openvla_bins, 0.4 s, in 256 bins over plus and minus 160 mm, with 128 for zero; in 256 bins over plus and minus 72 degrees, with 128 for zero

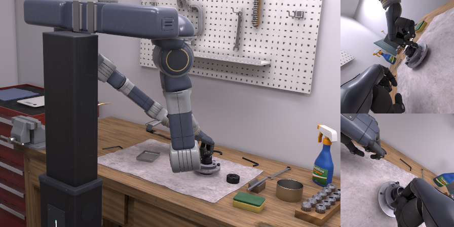R 114 181 1730, -5 97 26, 81 -11 57, 0, tips 21 44 80, 17 48 125, 6 43 74, -10 40 66, -22 39 60. L 98 144 1889, 47 85 22, -69 20 70, 8, tips 17 -31 106, 18 -64 107, 7 -44 74, -10 -40 66, -21 -39 59. Base. Camera 677, 4 -97 -26

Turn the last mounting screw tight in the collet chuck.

129 124 126 130 84 117 0 128 128 128 129 124 127 128 128 128 128 128 128 128 128 128 128 128 128 128 128 128 22 128 128 128 128 128 128 128 128 128 128 128 128 128 128 128 128 128 128
